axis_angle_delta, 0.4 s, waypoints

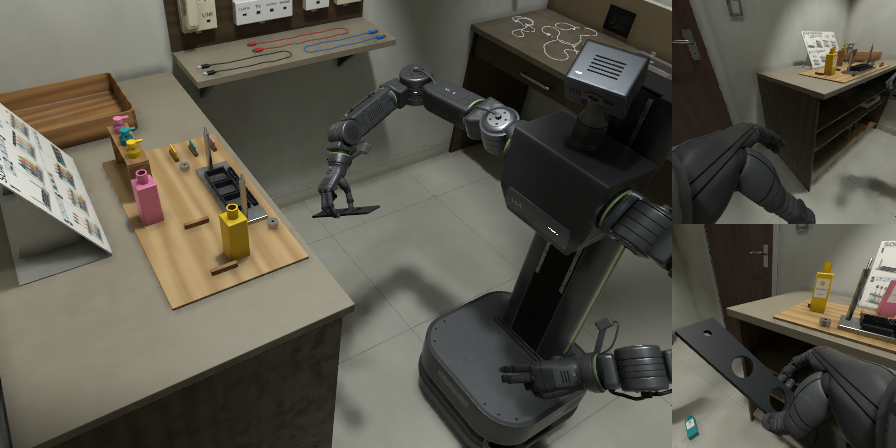R 463 -319 784, -10 57 -82, 98 18 0, 37, tips 13 12 105, 19 61 105, 5 61 105, -9 36 47, -18 35 43. L 432 281 835, -17 -57 -81, -96 28 0, 78, tips 13 6 104, 20 -84 105, 5 -85 105, -8 -34 55, -18 -32 50. Base. Camera 1073 581 1698, -41 -63 -66, -86 52 4

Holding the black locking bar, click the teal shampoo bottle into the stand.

right position: 0.0 -0.1 -4.4; gripper: 2.2; thumb: 0.2 2.4 -0.5; index: -0.1 -1.1 -0.3; middle: 0.0 -1.1 -0.3; ring: 0.0 0.0 0.0; little: 0.0 0.0 0.0
left position: 0.0 -0.1 -4.3; gripper: 7.8; thumb: 0.0 0.1 0.0; index: 0.0 0.0 0.0; middle: 0.0 0.0 0.0; ring: 0.0 0.0 0.0; little: 0.1 0.1 -0.1
base: 0.0 0.0 0.0
